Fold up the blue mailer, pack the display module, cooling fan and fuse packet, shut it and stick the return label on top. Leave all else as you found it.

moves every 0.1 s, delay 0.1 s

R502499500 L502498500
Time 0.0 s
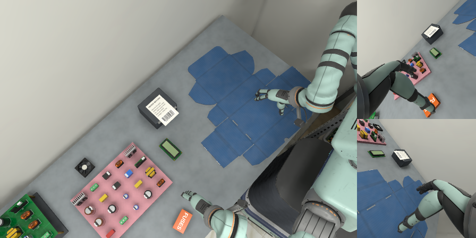C571 R577723341501600500419500559081t513490603i518589604m503590605e634670391 L514731259500600500580500441080t513510603i518411604m503410605e552718180

R501499500 L502499500
hold
Re499498500 L501499500e501494499
R502500500e499495500 Le503490498
R502500500e499493500 Le503488497
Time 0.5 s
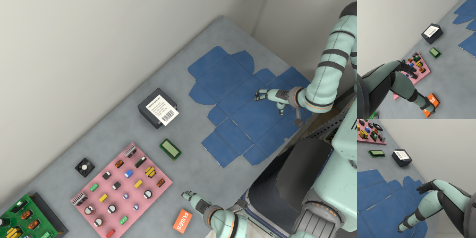C571 R577723341501600500419500559081t513490603i518589604m503590605e634668391 L513732259500600500580500441080t513510603i518411604m503410605e553716180

Re499494500 Le503488497
Re499493500 Le504485497
R501500501e499492499 L501500501e504484497
Re499490499 Le504483497
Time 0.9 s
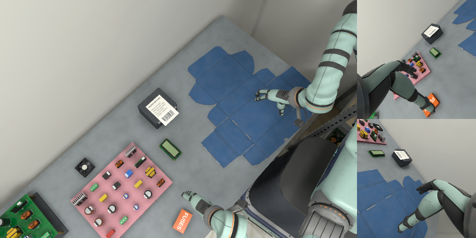C571 R577723341501600500419500559081t513490603i518589604m503590605e634666390 L514732259500600500580500441080t513510603i518411604m503410605e554712179

Re498490498 Le504482497
Re498490498 Le504480497
Re498491498 Le504481498
Re499490498 Le503481498
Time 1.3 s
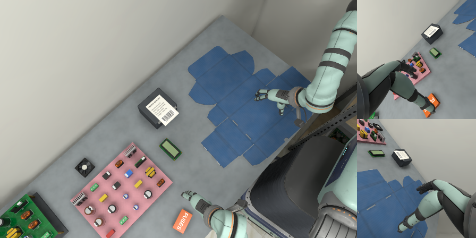C571 R577723341501600500419501559081t513490603i518589604m503590605e633660389 L514732259500600500580500441080t513510603i518411604m503410605e557702177

Re499491498 Le502483499
Re498492498 Le502485499
Re498492498 Le502486499
Re498490497 Le502488500
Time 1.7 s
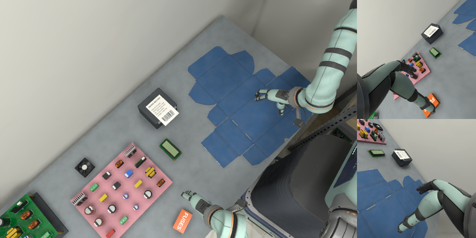C571 R577723341501600500419501559081t513490603i518589604m503590605e633655388 L514732260500600500580500441080t513510603i518411604m503410605e558695176

R502499500e498491497 L502498499e502492501
Re498491497 Le502495501
Re499492497 Le502497502
R501498501e499494498 L501498501e502498502
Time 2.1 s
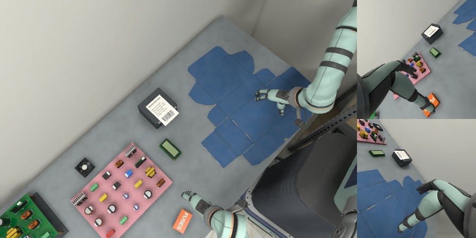C571 R577723341501600500419501559081t513490603i518589604m503590605e632651386 L514732259500600500580500441080t513510603i518411604m503410605e559692176

Re499495499 Le502499502
hold
Re499498499 Le501500501
L501497500
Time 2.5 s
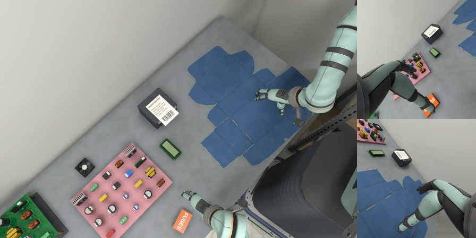C571 R577724341501600500419501559081t513490603i518589604m503590605e632649386 L514732259500600500580500441080t513510603i518411604m503410605e560692177

R501496500
R502498500
hold
hold
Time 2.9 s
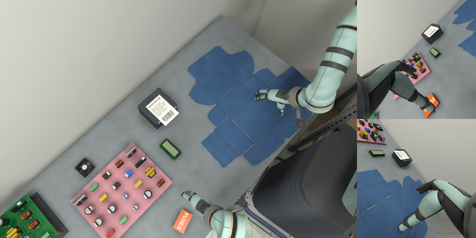C571 R577723341501600500419501559081t513490603i518589604m503590605e632649386 L514732259500600500580500441080t513510603i518411604m503410605e560691177

hold
B499505497
B498517492
B498530486
L498500494 B497542480
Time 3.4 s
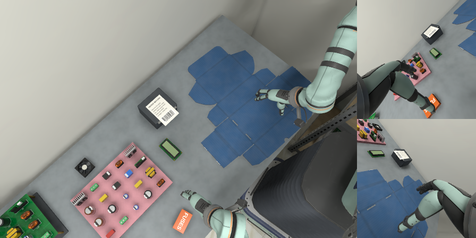C571 R577723339500600499420501560081t513490603i518589604m503590605e631649380 L512731259500600499579500439080t513510603i518411604m503410605e554691173

B496551475
B495557473
B495560472
B496558472
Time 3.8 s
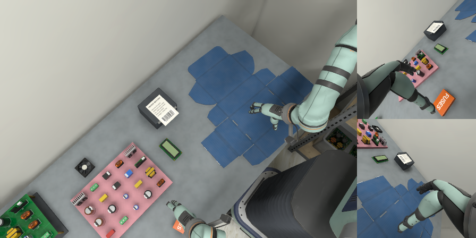C571 R568723323501600500425501566081t513490603i518589604m503590605e626649361 L497732249500600500575500433080t513510603i518411604m503410605e533691160

B496554474
B496546478
B497536483
B498524488
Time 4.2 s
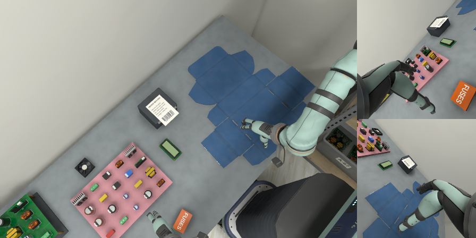C571 R560723311501600500430501572081t513490603i518589604m503590605e621649345 L483732241500600500569500428080t513510603i518411604m503410605e514691152

B499510495
hold
hold
hold
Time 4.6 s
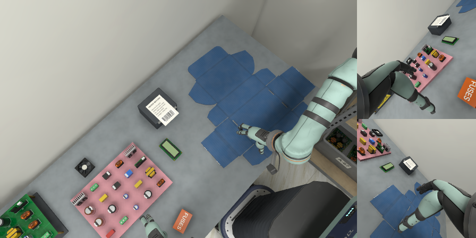C571 R559723309500600500432501573081t513490603i518589604m503590605e621649343 L482731241500600500568500427080t513510603i518411604m503410605e511691151

hold
hold
hold
hold
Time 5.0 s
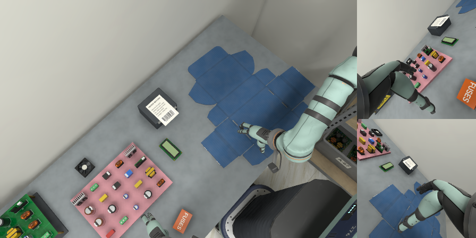C571 R558723309501600500431501573081t513490603i518589604m503590605e620649343 L481732240500600500568500427080t513510603i518411604m503410605e512691150

hold
hold
Li499500500m500504500
Li498500500m500524497
